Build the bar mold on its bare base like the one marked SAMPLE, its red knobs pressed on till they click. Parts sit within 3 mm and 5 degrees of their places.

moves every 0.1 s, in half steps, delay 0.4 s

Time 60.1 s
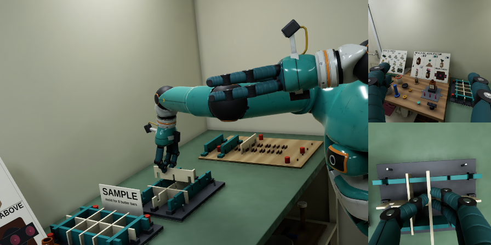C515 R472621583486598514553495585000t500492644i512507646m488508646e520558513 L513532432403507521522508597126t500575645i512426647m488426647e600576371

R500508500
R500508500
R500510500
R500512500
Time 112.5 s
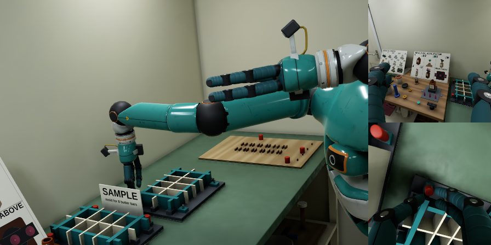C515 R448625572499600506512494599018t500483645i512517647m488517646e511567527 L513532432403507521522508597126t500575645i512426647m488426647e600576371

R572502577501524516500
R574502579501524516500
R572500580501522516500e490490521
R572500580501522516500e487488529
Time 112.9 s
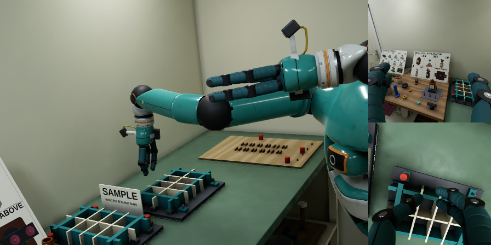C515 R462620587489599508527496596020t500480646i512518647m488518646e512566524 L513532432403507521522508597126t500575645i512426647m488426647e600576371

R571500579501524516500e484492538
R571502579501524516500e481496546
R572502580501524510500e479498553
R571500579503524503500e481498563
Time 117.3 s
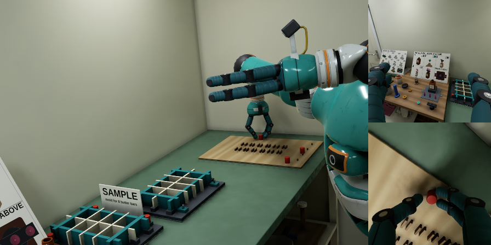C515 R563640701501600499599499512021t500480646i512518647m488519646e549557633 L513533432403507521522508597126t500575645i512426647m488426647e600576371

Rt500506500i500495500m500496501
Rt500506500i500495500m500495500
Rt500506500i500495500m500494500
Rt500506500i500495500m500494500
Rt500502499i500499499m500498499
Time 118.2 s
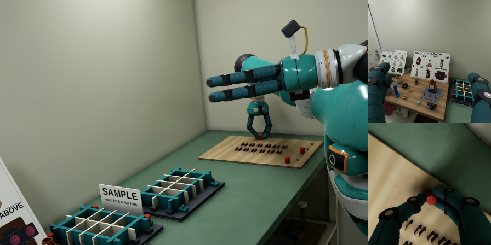C515 R564640701501600499599499512009t500487647i512513647m488514648e549557633 L513532432403507521522508597126t500575645i512426647m488426647e600576371

hold
Rm500480491
hold
R500496500
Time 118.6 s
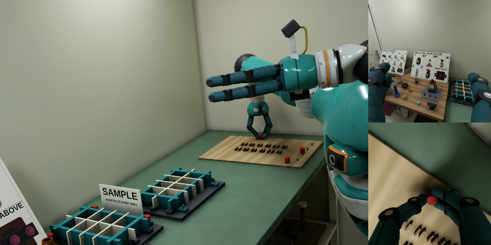C515 R564640701501600499599499512005t500490645i512511646m488513646e549557633 L513532432403507521522508597126t500575645i512426647m488426647e600576371

R501476499e494492494
R500452497e485492490
R495430486e466494483
R488420473499498499500
R470442443499494499500
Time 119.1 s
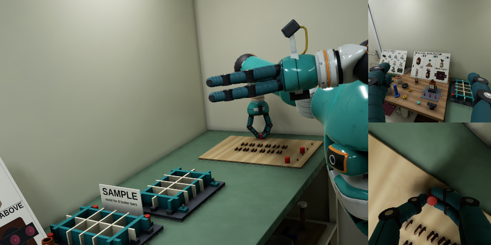C515 R564638701501600499599499512005t500490645i512511646m488513646e548556632 L513532432403507521522508597126t500575645i512426647m488426647e600576371

R456476417499492501500
R448494403499492501500
R449500402499492499500
R449502402499492499500
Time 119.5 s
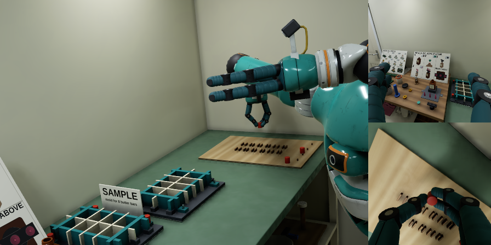C515 R561624694501600500599499513005t500490645i512511646m488513646e537555625 L513532432403507521522508597126t500575645i512426647m488426647e600576371

R449502402497492500500
R449500402497492500500
R449500402499490499500
R449502402499490499500
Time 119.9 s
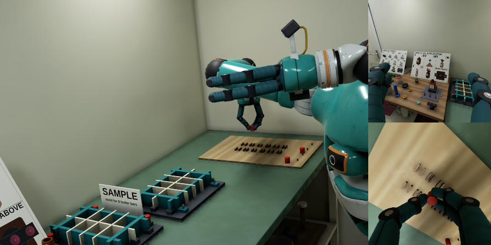C515 R549623674501600500598499519005t500490645i512511646m488513646e519555607 L513532432403507521522508597126t500575645i512426647m488426647e600576371

R451502403497492500500
R449500404499492501500
R448500403500492500500
R449500402499492499500
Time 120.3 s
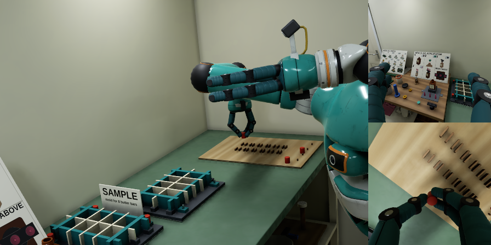C515 R538623652501600500597499526005t500490645i512511646m488513646e509554585 L513532432403507521522508597126t500575645i512426647m488426647e600576371

R449500402497492500500
R449500402497492500500
R449500402500490500500
R449500402500490500500
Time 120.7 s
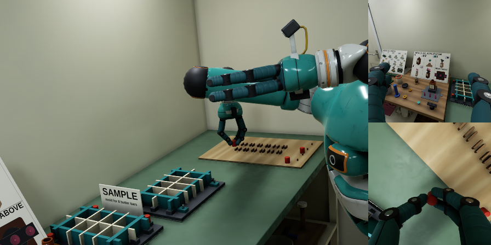C515 R527623631501600501595499532005t500490645i512511646m488513646e505554562 L513532432403507521522508597126t500575645i512426647m488426647e600576371

R449500402497492500500
R446500402497492500500
R448500403500492500500
R449500402500492500500
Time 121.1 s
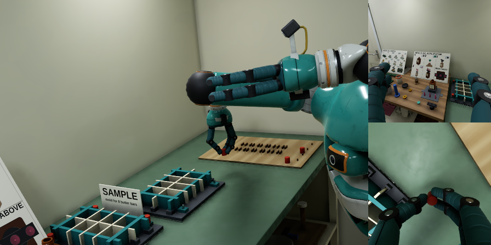C515 R517622610501600501592499538005t500490645i512511646m488513646e508554537 L513532432403507521522508597126t500575645i512426647m488426647e600576371

R449500402499492501500
R449500402499490501500
R449500402500490500500
R449500402500492500500e549504450
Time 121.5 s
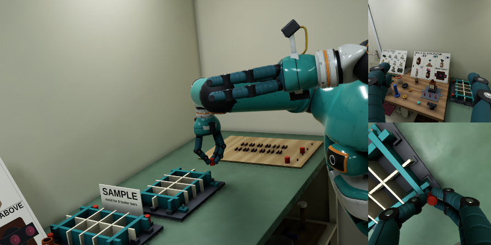C515 R506623589501600501590499543005t500490645i512511646m488513646e518556517 L513532432403507521522508597126t500575645i512426647m488426647e600576371

R451500403499492501500
R453500409499492501500
R457504419499492499500
R464514434
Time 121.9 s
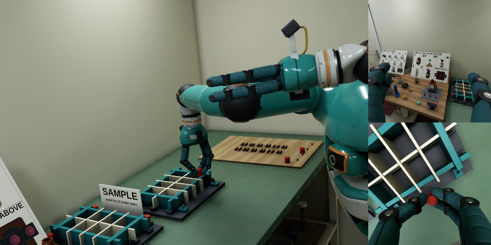C515 R495623568501600501587499549005t500490645i512511646m488513646e529558503 L513532432403507521522508597126t500575645i512426647m488426647e600576371

R475528452499496501500
R488532473
R493528490
R497516497
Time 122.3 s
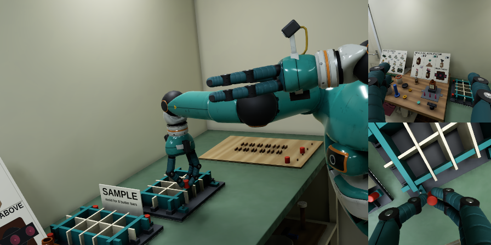C515 R485624551501600501584499554005t500490645i512511646m488513646e535560497 L513532432403507521522508597126t500575645i512426647m488426647e600576371

R500506500
hold
hold
hold
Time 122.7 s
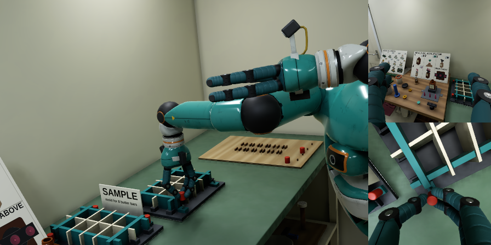C515 R483630547500600500584500555005t500490645i512511646m488513646e536563496 L513532432403507521522508597126t500575645i512426647m488426647e600576371

hold
R501504501503504503500t500522488m500479490
R501510501503506506500
R499512501504508507500
R499512501504506507500
R500510500
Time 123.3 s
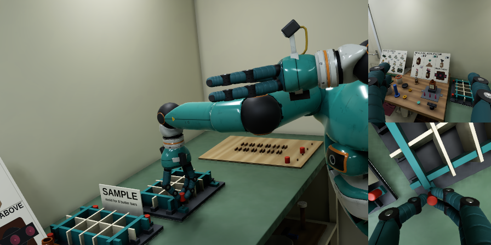C515 R484630547500600501584500554005t500490645i512511646m488513646e537564496 L513532432403507521522508597126t500575645i512426647m488426647e600576371

R500510500
R500510500
R500510500
R500510500
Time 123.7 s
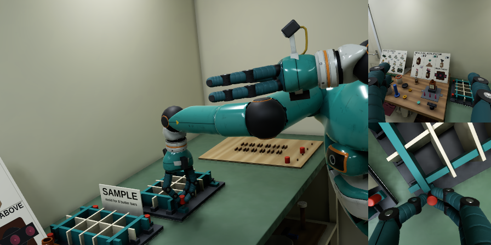C515 R483632547495600503586503551005t500489645i512511646m488513646e539566494 L513532432403507521522508597126t500575645i512426647m488426647e600576371

R500510500
hold
hold
hold
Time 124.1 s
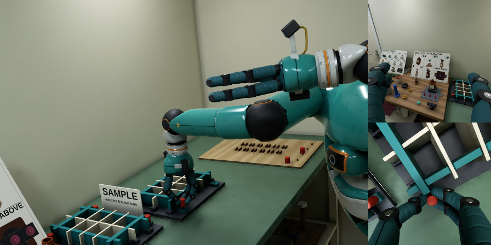C515 R483634547495600503586502551005t500489645i512511646m488513646e538567494 L513532432403507521522508597126t500575645i512426647m488426647e600576371

R500506500
R500514500
R500516500
R500520500
R500520500
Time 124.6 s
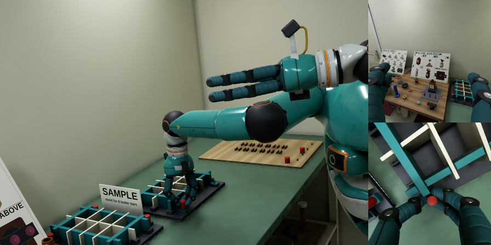C515 R483635547495600503586503551005t500489645i512511646m488513646e538568494 L513532432403507521522508597126t500575645i512426647m488426647e600576371

Ri500485494
R500504500
R500494500e500488500
R500492500
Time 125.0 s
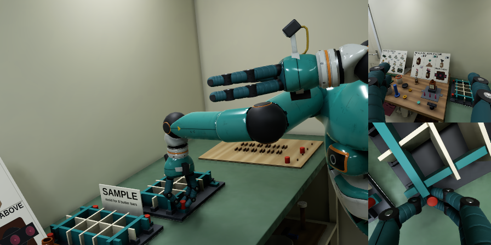C515 R484637548495600503586503551004t500490644i512509645m488512645e538569494 L513532432403507521522508597126t500575645i512426647m488426647e600576371

hold
hold
hold
R500498500t500517492i500488495m500484493
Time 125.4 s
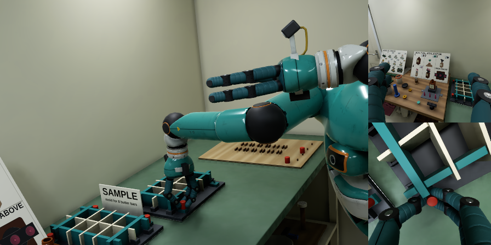C515 R483636547496600503586502551004t500490645i512510645m488513646e538567494 L513533432403507521522508597126t500575645i512426647m488426647e600576371

R500500500t500506498i500496499m500494498
Rt500499500i500501500m500501500
Rt500498500i500502500m500502500
Rt500498499i500503500m500503500
Rt500497500i500503500m500503500
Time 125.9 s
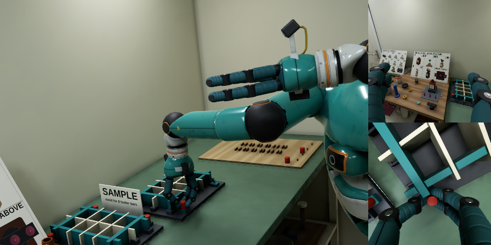C515 R483636548495600503586502551005t500489645i512510646m488513646e538567494 L513532432403507521522508597126t500575645i512426647m488426647e600576371

Rt500498500m500503500
R500498500t500497500i500503500m500503500
R500476500t500497500i500503500m500503500
R501450501500502500500t500497500i500503500m500501500
R514430512500506500500
R528426526499510499500t500498500m500499500
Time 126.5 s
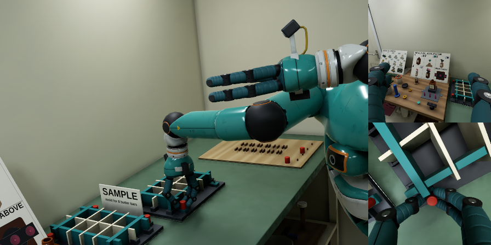C515 R483636548495600503586503551014t500485645i512515646m488518646e538567494 L513532432403507521522508597126t500575645i512426647m488426647e600576371

R546450542499522496500
R560482553500532494500e494482506
R567498558500538494500e489486511
R568500559497538494500
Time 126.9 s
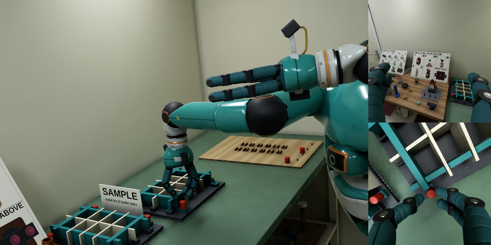C515 R485625549495600503588503548020t500482645i512518646m488519646e539560494 L513532432403507521522508597126t500575645i512426647m488426647e600576371

R567498560497538494500
R567502560499538493500
R567502560499538493500
R570502560499538496500
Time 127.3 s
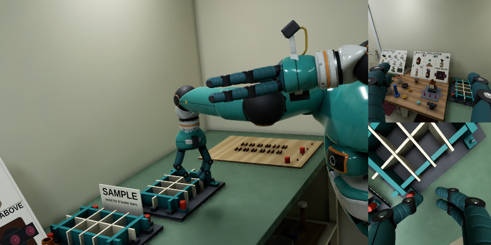C515 R498620560499600503597500526020t500480645i512518646m488518646e537557496 L513532432403507521522508597126t500575645i512426647m488426647e600576371

R570500560499538496500e458486543
R568500562497536494500e451482556
R570500563496536496500
R571502562496538496500
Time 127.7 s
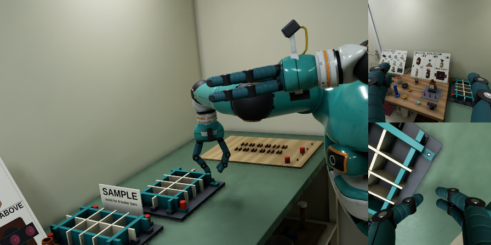C515 R513620573503600500600497498021t500480645i512518646m488518646e529556503 L513532432403507521522508597126t500575645i512426647m488426647e600576371

R571500562496538496500
R573500563496538496500
R570500563497538497500e457474611
R570500560497538497500e468470620
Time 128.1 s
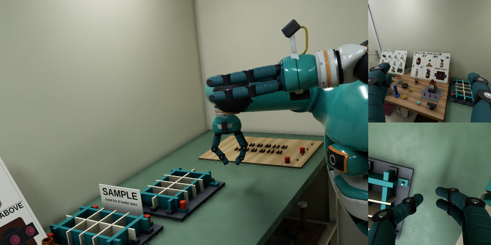C515 R528620586505600496595494471021t500480645i512518646m488518646e518552518 L513532432403507521522508597126t500575645i512426647m488426647e600576371

R568500559496538499500e474482625
R570500560496538499500e481494630
R570500560496536499500e492498633
R568500559496538499500
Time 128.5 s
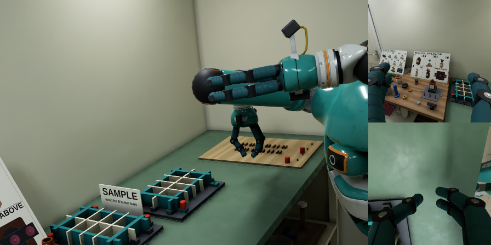C515 R543620599505599491583491445021t500480645i512518646m488518646e509548542 L513532432403507521522508597126t500575645i512426647m488426647e600576371

R568502559496538499500
R567502558496536499500
R563512553496534499500
R556524546497530500500
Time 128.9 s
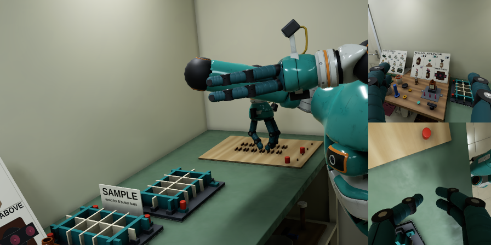C515 R558620612503599486564488424021t500480645i512518646m488518646e507547571 L513532432403507521522508597126t500575645i512426647m488426647e600576371

R539540532497518500500
R521550519
R507546507
R501534501
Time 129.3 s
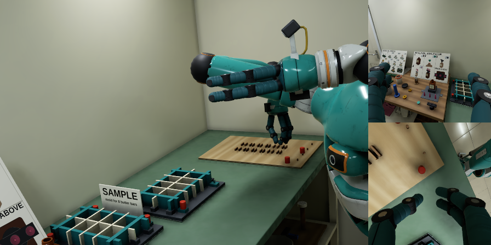C515 R572622624499598482542484411021t500480645i512518646m488518646e515548596 L513532432403507521522508597126t500575645i512426647m488426647e600576371

R500516500503500500500
R500504500
hold
hold
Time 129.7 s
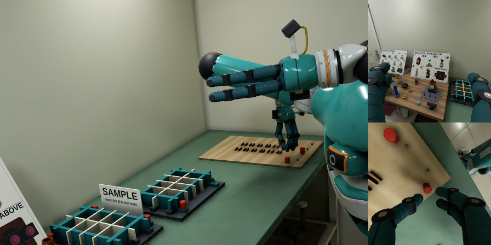C515 R576631627498598481537483409021t500480645i512518646m488518646e518549603 L513532432403507521522508597126t500575645i512426647m488426647e600576371

R497506500
R496514499
R497524500
R499530501
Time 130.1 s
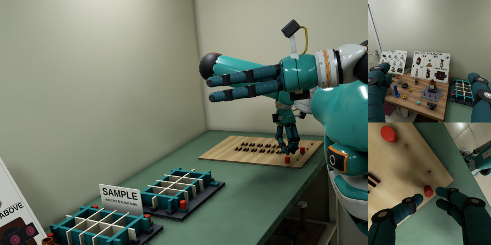C515 R576633627498598482537484409021t500480645i512518646m488518646e518549602 L513532432403507521522508597126t500575645i512426647m488426647e600576371

R499524501
R500514500
hold
R500502500
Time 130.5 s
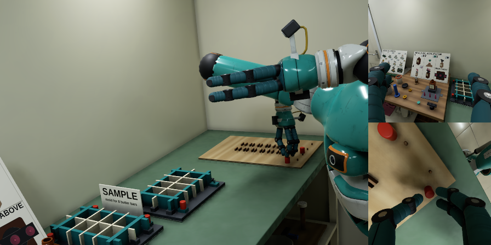C515 R576636627498598482537484409021t500480645i512518646m488518646e519550604 L513532432403507521522508597126t500575645i512426647m488426647e600576371

hold
hold
Rt500503500i500497500m500496500
Rt500504500i500496500
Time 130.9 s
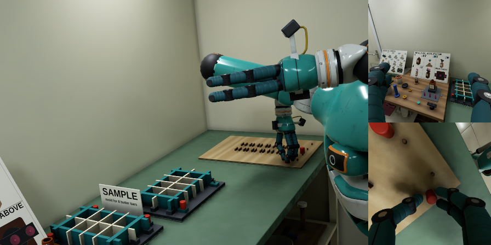C515 R576639627498598482537484409021t500480645i512518646m488518646e519550604 L513532432403507521522508597126t500575645i512426647m488426647e600576371

Rt500504500m500495500
Rt500504500i500496500m500495500
Rt500504500i500496500m500495500
Rt500502500i500496500m500495500
Rt500504499i500498499m500497499
Rt500513494i500491496m500490495
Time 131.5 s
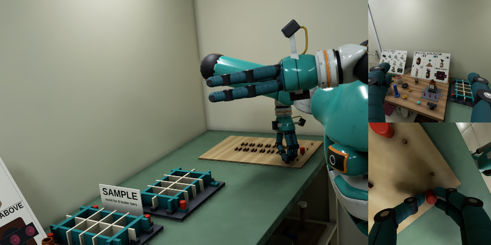C515 R576639627498598482537484409013t500484645i512514646m488514646e519550604 L513532432403507521522508597126t500575645i512426647m488426647e600576371

Rt500522489i500484493m500484492
Rt500524487i500482492m500482491
Ri500482492
hold
hold
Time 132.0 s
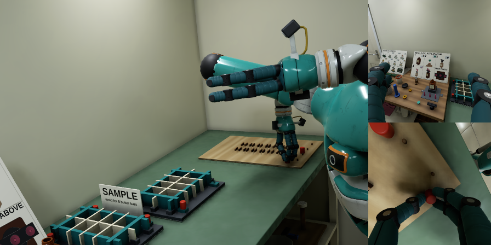C515 R576639627498598482537484409007t500487645i512512646m488511646e519550604 L513532432403507521522508597126t500575645i512426647m488426647e600576371

R500476500t500521489
R499450499
R489428491500502500500
R473422484500504500500
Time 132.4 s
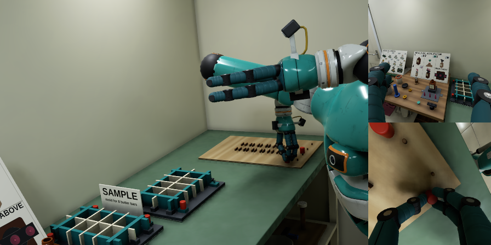C515 R576639627498598482537484409005t500489644i512512646m488510646e519550604 L513532432403507521522508597126t500575645i512426647m488426647e600576371

R444446468500510500500
R419476453500516500500
R407494448500520500500i500481491
R406498446499520501500
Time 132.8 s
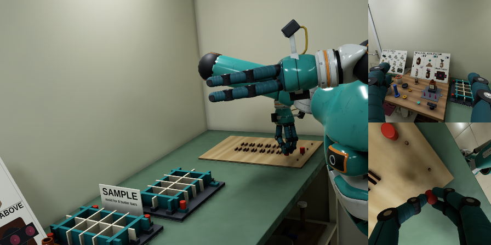C515 R574628626498598483536485408005t500489644i512512646m488510646e515548596 L513532432403507521522508597126t500575645i512426647m488426647e600576371

R406500446499520501500
R405500445499522501500
R406500446500522500500
R406500446500520500500
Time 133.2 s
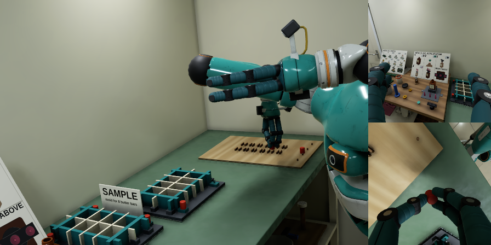C515 R557623617496599484525485404005t500489644i512512646m488510646e507548573 L513532432403507521522508597126t500575645i512426647m488426647e600576371

R406500446499520501500
R409500446500520503500
R415500449501520501500
R423504455500518500500
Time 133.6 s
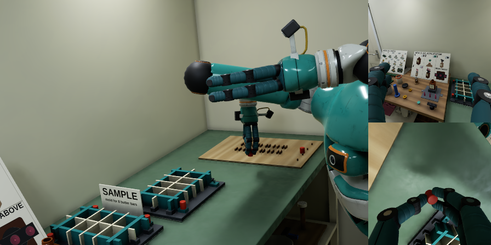C515 R537623605494599484510485402005t500489644i512512646m488510646e507550547 L513532432403507521522508597126t500575645i512426647m488426647e600576371

R438516465499512501500
R457528475499508501500
R476532487
R490526496
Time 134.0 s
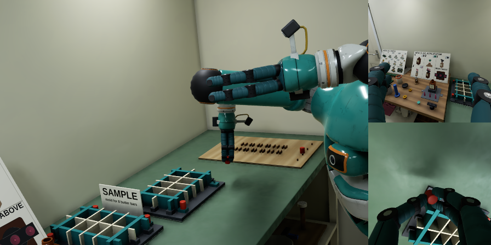C515 R518623594491599486496486401005t500489644i512512646m488510645e512552529 L513532432403507521522508597126t500575645i512426647m488426647e600576371

R499516499
hold
hold
hold
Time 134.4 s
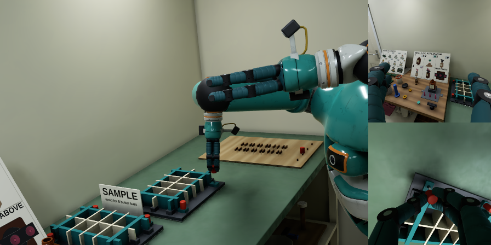C515 R509628589491599486491485402005t500489644i512512646m488510646e513557525 L513532432403507521522508597126t500575645i512426647m488426647e600576371

R500502503494498500500
R500506503486494497500
R500510503477490494500e478492555
R500512503482492495500e484490544
